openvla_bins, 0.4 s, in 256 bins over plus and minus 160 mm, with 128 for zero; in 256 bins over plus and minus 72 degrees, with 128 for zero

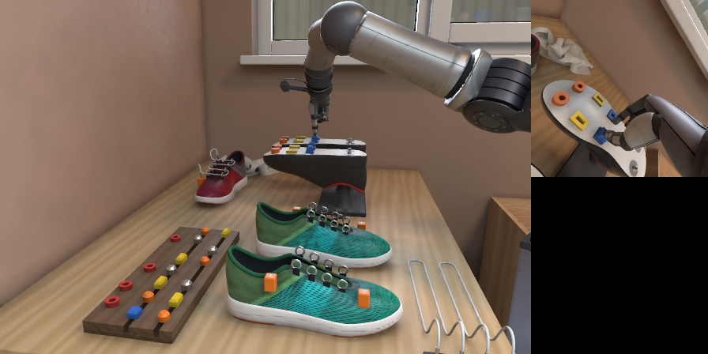R 137 -130 1208, 0 96 27, 22 -26 94, 6, tips 12 26 104, 13 52 105, 5 37 62, -8 34 56. Base. Camera 382, 0 -96 -27

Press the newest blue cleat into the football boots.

129 140 132 128 128 128 19 128 127 129 128 130 129 129 128 129 128 128 128 128 128 128
